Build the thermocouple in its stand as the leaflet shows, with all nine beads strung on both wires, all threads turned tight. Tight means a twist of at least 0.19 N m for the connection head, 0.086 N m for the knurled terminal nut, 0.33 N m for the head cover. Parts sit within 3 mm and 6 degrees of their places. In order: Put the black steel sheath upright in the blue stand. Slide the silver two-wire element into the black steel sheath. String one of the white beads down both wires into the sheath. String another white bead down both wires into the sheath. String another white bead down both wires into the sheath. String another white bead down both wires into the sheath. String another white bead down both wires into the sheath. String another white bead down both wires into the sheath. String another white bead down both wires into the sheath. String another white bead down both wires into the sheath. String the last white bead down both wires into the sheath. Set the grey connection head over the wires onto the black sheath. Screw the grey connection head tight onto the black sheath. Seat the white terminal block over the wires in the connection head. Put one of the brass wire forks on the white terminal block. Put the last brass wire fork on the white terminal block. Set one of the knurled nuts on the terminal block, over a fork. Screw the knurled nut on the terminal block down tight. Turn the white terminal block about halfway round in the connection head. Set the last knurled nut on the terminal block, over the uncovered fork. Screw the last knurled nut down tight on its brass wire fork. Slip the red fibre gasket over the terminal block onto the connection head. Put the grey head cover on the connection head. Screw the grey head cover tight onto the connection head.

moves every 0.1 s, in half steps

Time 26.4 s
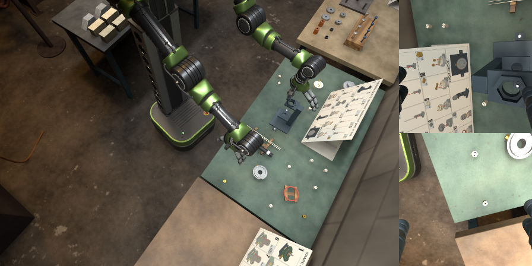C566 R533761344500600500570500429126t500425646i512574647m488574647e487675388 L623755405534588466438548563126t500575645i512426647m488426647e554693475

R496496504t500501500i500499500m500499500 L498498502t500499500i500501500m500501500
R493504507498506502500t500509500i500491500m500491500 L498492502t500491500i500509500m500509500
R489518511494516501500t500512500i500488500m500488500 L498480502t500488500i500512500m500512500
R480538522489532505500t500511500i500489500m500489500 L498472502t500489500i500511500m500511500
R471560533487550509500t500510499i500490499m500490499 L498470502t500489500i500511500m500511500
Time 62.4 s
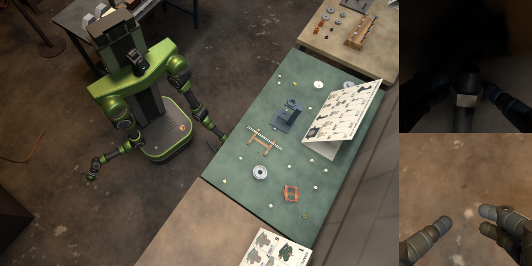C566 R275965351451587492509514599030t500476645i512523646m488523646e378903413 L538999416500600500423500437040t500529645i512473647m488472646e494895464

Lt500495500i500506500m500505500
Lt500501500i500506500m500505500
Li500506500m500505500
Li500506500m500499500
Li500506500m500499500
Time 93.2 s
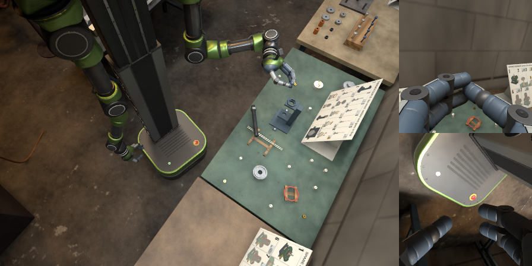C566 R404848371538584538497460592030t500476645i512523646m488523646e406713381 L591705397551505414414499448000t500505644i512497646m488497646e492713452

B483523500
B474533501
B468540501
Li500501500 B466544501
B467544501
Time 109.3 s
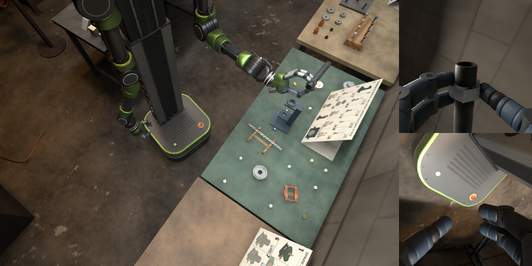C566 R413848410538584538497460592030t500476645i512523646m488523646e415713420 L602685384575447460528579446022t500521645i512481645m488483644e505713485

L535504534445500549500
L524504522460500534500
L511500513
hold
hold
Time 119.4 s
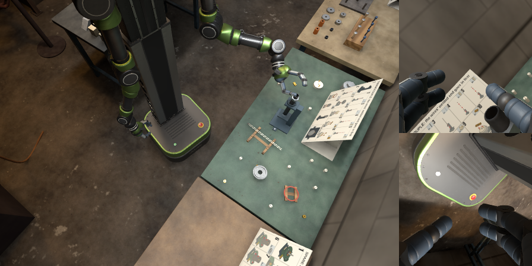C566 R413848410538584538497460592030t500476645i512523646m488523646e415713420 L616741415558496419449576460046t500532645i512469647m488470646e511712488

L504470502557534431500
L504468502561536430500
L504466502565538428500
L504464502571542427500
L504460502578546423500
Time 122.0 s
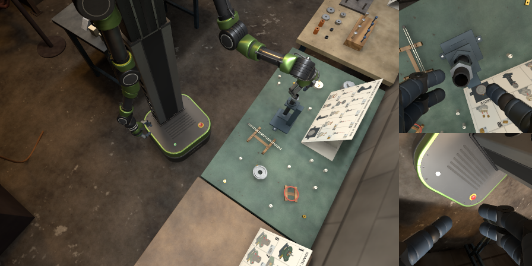C566 R413848410538584538497460592030t500476645i512523646m488523646e415713420 L618745414505600505590493543046t500532645i512469647m488470646e535701461

L498532498
L500534500
L500532502
L500528504
L500518504
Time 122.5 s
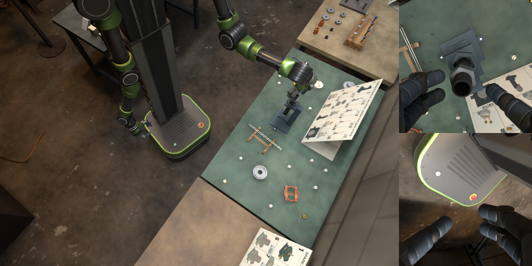C566 R413848410538584538497460592030t500476645i512523646m488523646e415713420 L618752414505600505590493543046t500532645i512469647m488470646e535701461

hold
hold
Lt500496500i500505499m500504500
L498500500t500495500i500506499
Lt500495500m500504500
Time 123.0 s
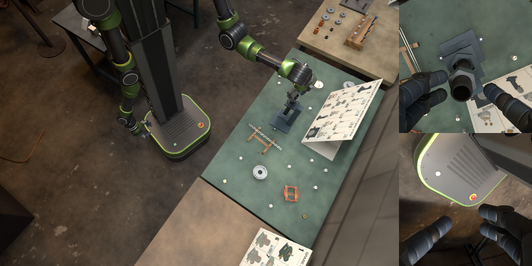C566 R413848410538584538497460592030t500476645i512523646m488523646e415713420 L618753414505600505590493543039t500529645i512473646m488473646e535701461

L498498500502500500500t500495500i500505500m500504500
Lt500495500i500504500m500504500
L498498502t500495500i500504500m500504500
Lt500495500i500504500m500504500
Lt500495500i500504500m500504500
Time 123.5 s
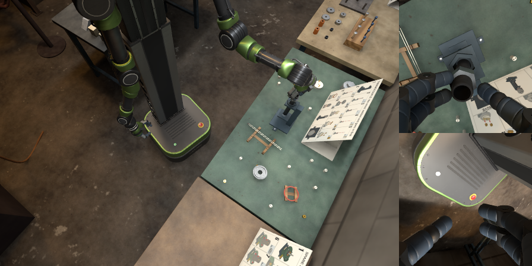C566 R413848410538584538497460592030t500476645i512523646m488523646e415713420 L618753414505600506590493543026t500522645i512478646m488478646e535701460

Lt500495500i500504500m500504500
Lt500495500i500504500m500504500
Lt500495500i500504500m500504500
Lt500495500i500504500m500504500
Lt500501500i500499500m500504500
Lt500496498i500503499m500503499
Lt500488495i500510497m500508497
Lt500481492i500515495m500512495
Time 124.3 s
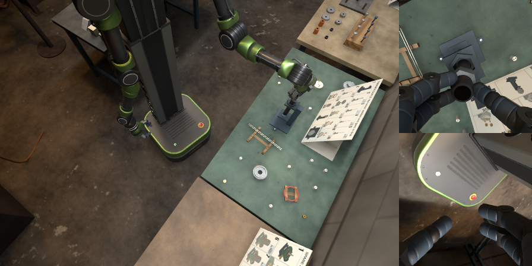C566 R413848410538584538497460592030t500476645i512523646m488523646e415713420 L618753414505600506590493543014t500515645i512483646m488483646e535701461

L500498502t500486494i500511496m500510496
Lt500486494i500512496m500511496
Lt500486494
Lm500512496
Lt500485493i500513495
hold
Lt500484493m500513495
L500496502498500500500i500514495
L500490504496500502500m500514495
L501488506494498503500t500483492i500515494
L505488511491498507500t500482492i500516494m500515494
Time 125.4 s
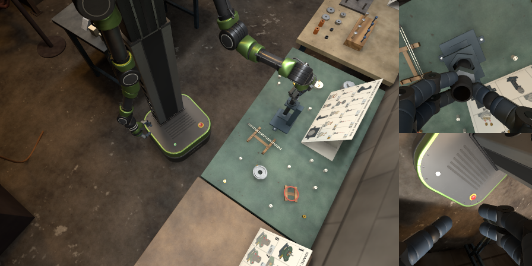C566 R413848410538584538497460592030t500476645i512523646m488523646e415713420 L618753414504600504590494543014t500514645i512483646m488483646e535701461

L505490511491498507500t500481491
Lm500516493
L500492504
hold
hold
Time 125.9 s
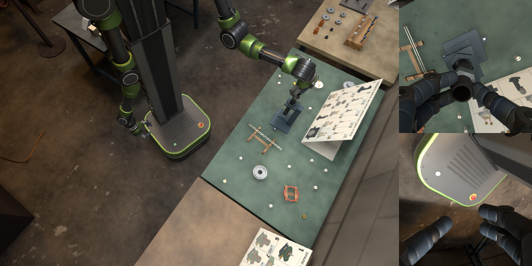C566 R413848410538584538497460592030t500476645i512523646m488523646e415713420 L619752415500600500590500544013t500514645i512483646m488484646e536701462

hold
L496496502498500500500
L496498502
hold
L496498502
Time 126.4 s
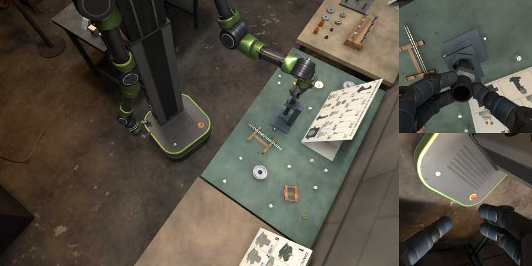C566 R413848410538584538497460592030t500476645i512523646m488523646e415713420 L619752415500600499590500544013t500514645i512483646m488484646e536701462

hold
hold
L498496502
hold
L498496502500500502500
L500496502500500504500
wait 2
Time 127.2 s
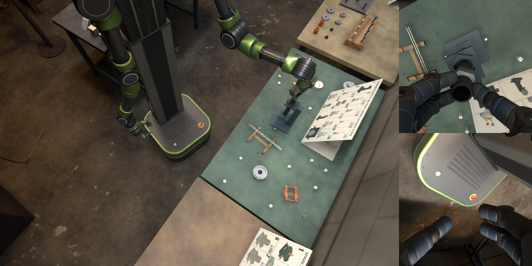C566 R413848410538584538497460592030t500476645i512523646m488523646e415713420 L619752415499600499590501544013t500514645i512483646m488484646e536701462

L498496502500500502500
hold
hold
Lt500482492i500517493m500516494
hold
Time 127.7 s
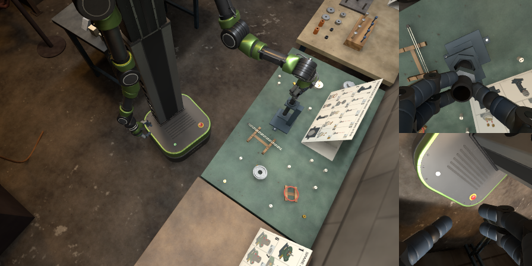C566 R413848410538584538497460592030t500476645i512523646m488523646e415713420 L619752416498600499590502544013t500514645i512483646m488484646e537701462

L498498500500498500500
L500502500502494500500
L500504502502492500500
L498508502500490500500
L498508502500486500500
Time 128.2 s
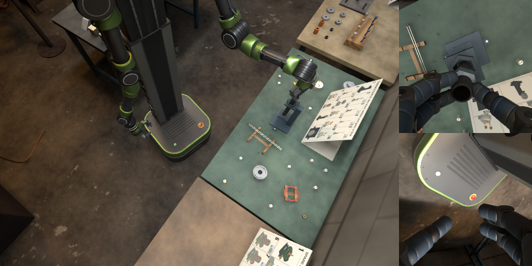C566 R413848410538584538497460592030t500476645i512523646m488523646e415713420 L619753416498600500588502547013t500514645i512483646m488484646e537700461

L498506502500482500500
L498504502500480500500
L498504502500482500500
L498502502500488500500
hold
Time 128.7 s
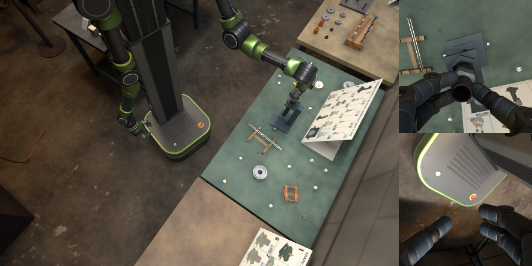C566 R413848410538584538497460592030t500476645i512523646m488523646e415713420 L619755416498600500582502558013t500514645i512483646m488484646e539699460

hold
hold
L498506502500498500500
L496516502500496500500
L496524502500496500500
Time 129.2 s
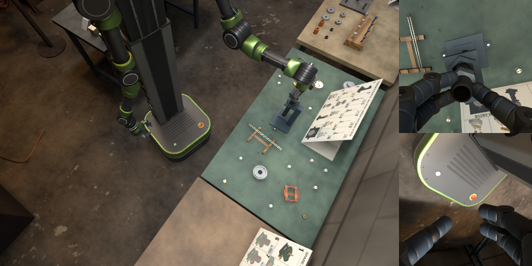C566 R413848410538584538497460592030t500476645i512523646m488523646e415713420 L619757416497600500581502559013t500514645i512483646m488484646e539699460

L496528500500494500500
L498526500
L498522502500496500500
L498514502
hold
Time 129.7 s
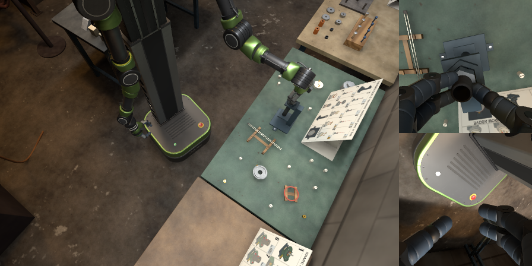C566 R413848410538584538497460592030t500476645i512523646m488523646e415713420 L619763416497600500579502562013t500514645i512483646m488484646e540698459

hold
hold
hold
L500498502
L500502502498498500500
L502504502
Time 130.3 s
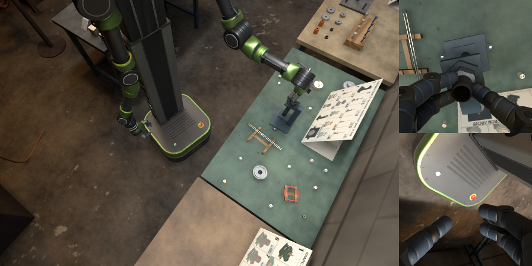C566 R413848410538584538497460592030t500476645i512523646m488523646e415713420 L619764416497600500578502562013t500514645i512483646m488484646e540698459

L500504502
hold
hold
hold
L498500500
L498502500
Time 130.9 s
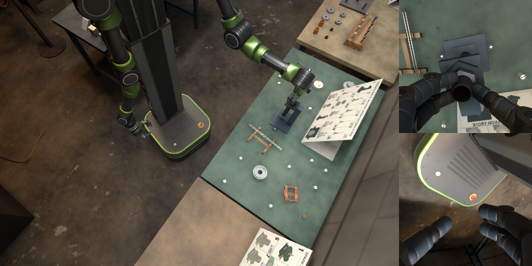C566 R413848410538584538497460592030t500476645i512523646m488523646e415713420 L619765416497600499578503562013t500514645i512483646m488484646e540698459

L498504500
L498504502
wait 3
L498502502t500491497i500509497m500509497
Lt500500501i500500501m500501500
Lt500502500i500498500m500499500
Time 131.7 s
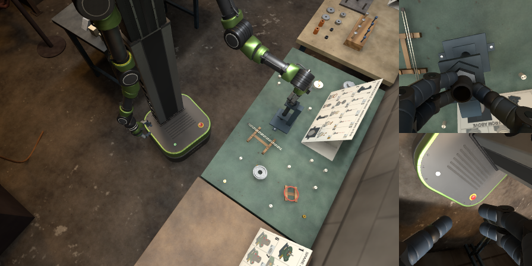C566 R413848410538584538497460592030t500476645i512523646m488523646e415713420 L619766416497600499578503562016t500515645i512482647m488483646e540698459

Lt500503500i500497500m500497500
Lt500503499i500496499m500496500
Lt500509500i500492500m500492500
Lt500509500i500490500m500490500
Li500494500m500494500
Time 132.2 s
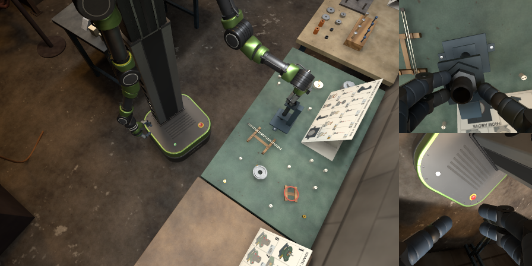C566 R413848410538584538497460592030t500476645i512523646m488523646e415713420 L619766416497600499578503562033t500524645i512474646m488474646e540698459

Lt500504500i500498500m500498500
Li500501500
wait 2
L500490500
L500478500
L493464491t500492500i500508500m500508500
